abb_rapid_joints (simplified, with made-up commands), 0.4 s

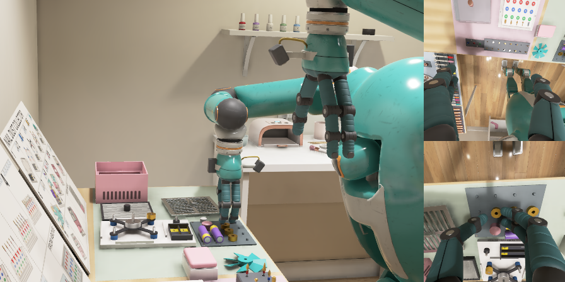R joints 78 61 -57 128 79 -96 -6, 382 -156 38, 1 -1 -100, 4 100 -1, 22, tips 0 -20 145, 12 18 146, -12 19 147. L joints 115 94 -56 114 -60 111 -35, 383 302 318, 0 0 -100, 0 -100 0, 126, tips 0 75 145, 12 -74 147, -12 -74 147. Torso joints 420. Base. Camera 746 1070 481, -25 -95 -21, -97 25 4
T_ROB_R: MoveAbsJ [78.2,60.8,-56.5,128.5,78.8,-96.0,-5.7], v10, fine, tool0;
T_ROB_R: g_MoveTo 22.0;
T_ROB_R: Set_thumb [0.0,-20.1,145.1];
T_ROB_R: Set_index [11.5,18.5,146.3];
T_ROB_R: Set_middle [-11.5,19.4,146.5];
T_ROB_L: MoveAbsJ [114.9,93.5,-56.1,113.9,-60.3,110.7,-35.1], v10, fine, tool0;
T_ROB_L: g_MoveTo 126.1;
T_ROB_L: Set_thumb [0.0,75.1,145.4];
T_ROB_L: Set_index [11.5,-74.0,146.5];
T_ROB_L: Set_middle [-11.5,-74.0,146.5];
Set_torso [419.7];
Set_base [0.0,0.0,0.0];

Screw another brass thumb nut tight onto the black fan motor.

T_ROB_R: MoveAbsJ [77.6,60.3,-57.2,128.2,77.7,-95.6,-5.6], v20, fine, tool0;
T_ROB_R: Set_thumb [0.0,-19.5,145.1];
T_ROB_R: Set_index [11.5,18.6,146.0];
T_ROB_R: Set_middle [-11.5,19.9,146.7];
Set_base [0.0,-0.1,0.0];
